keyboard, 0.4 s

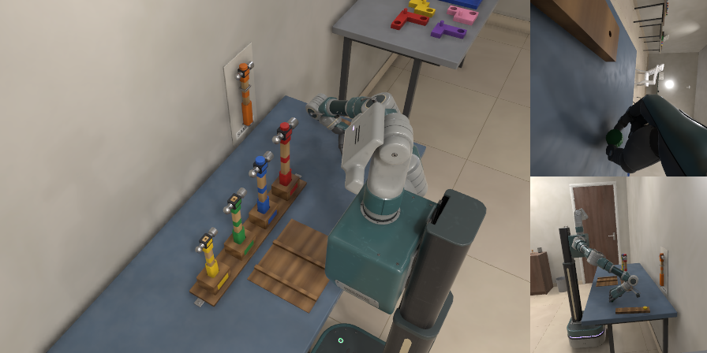R 258 1286 1225, 8 71 -70, 99 1 13, 10, tips 15 29 124, 16 65 125, 7 43 67, -9 40 59, -21 39 53. Base. Camera 1304, -3 74 67, 100 4 0

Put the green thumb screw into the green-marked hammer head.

> a13 r53 s16 i3 e5 x10 middle 0 1 -2 ring -1 2 -2 little 0 1 -1
